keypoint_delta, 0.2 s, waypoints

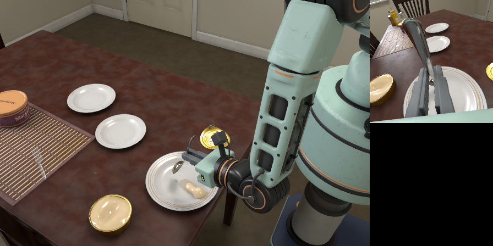R -4 565 518, -70 26 66, 69 1 73, 8. Camera 1445, 0 67 74, 100 0 0

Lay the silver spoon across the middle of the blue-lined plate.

R484482507518529506510530494
